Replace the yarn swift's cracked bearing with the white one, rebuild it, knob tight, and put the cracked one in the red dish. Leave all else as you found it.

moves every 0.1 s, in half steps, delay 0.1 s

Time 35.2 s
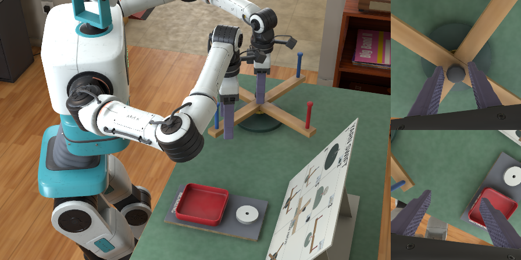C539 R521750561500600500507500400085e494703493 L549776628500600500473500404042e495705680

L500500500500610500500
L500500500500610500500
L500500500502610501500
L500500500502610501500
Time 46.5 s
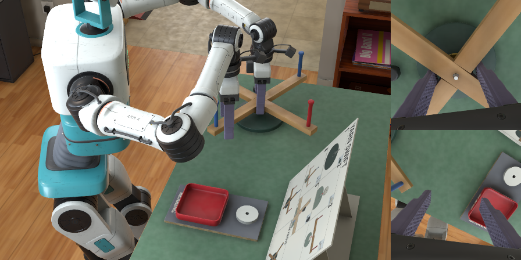C539 R521750561500600500507500400085e494703493 L549782628500600500498500400068e495707680

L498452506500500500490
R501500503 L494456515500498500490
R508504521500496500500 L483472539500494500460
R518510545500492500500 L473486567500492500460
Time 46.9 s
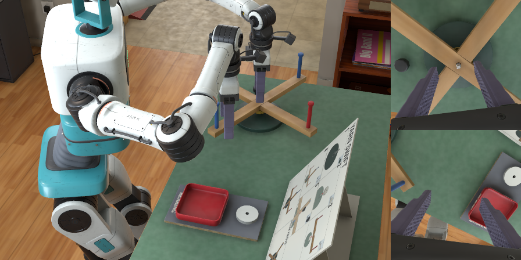C539 R522750562500600500508500400085e495703495 L547773632501600500500500400057e493702685

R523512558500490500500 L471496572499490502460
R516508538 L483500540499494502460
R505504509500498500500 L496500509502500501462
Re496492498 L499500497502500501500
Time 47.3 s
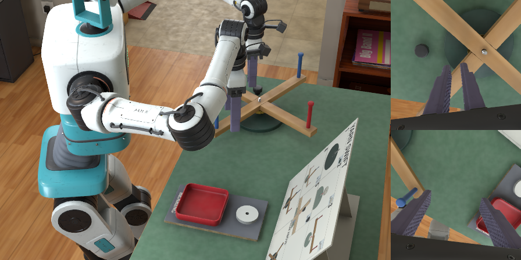C539 R525752570500600500513500401085e500703502 L543772641501600500504500400019e489701694

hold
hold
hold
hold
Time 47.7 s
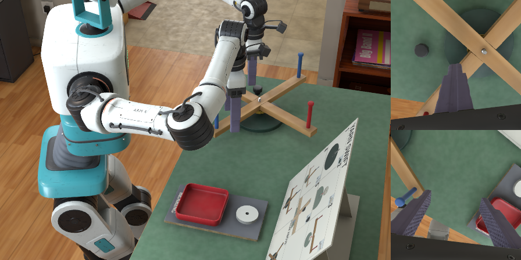C539 R525752570500600500513500401085e500702501 L543772641500600500505500400000e489701694

L506500487500502500540
L513502471500504500540
L518502453500506500540
L522502444500508500540
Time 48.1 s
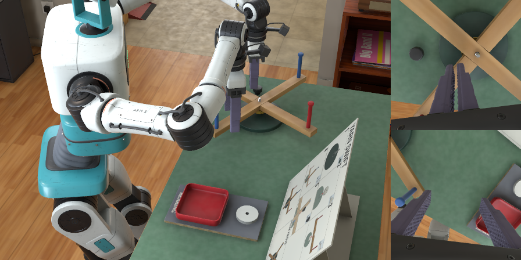C539 R525752570500600500513500401085e499702501 L545772636500600500502500400028e492702688

L519502451500506500540
L514502467500504500540
L507500483501502498526
hold
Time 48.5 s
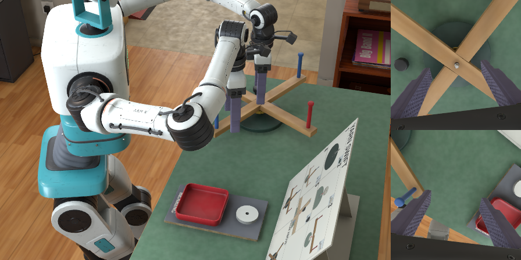C539 R525752570500600500513500401085e499702501 L548773628500600500498500400093e495703680

hold
hold
L502514501
L502530501500502500500
